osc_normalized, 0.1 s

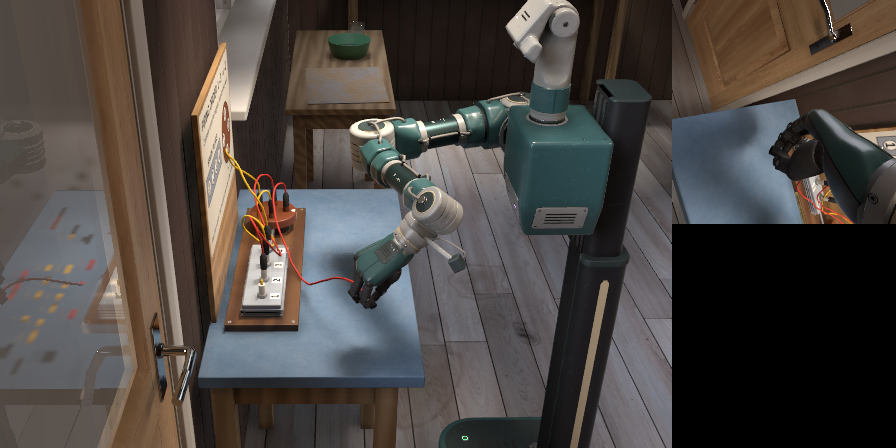R 412 222 114, 21 -32 -92, 84 54 0, 10, tips 15 33 125, 23 57 125, 7 58 125, -10 42 56, -22 41 51. Base. Camera 488 1500 1001, -1 -87 -49, -100 1 0

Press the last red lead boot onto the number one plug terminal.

[0.103, -0.037, 0.030, -0.142, -0.106, 0.026, 1.00, 0.000, 0.000, 0.000, 0.000, 0.000, 0.000, 0.000, 0.000, 0.000, 0.000, 0.000, 0.000, 0.000, 0.000, 0.000, 0.000, 0.000, 0.000]
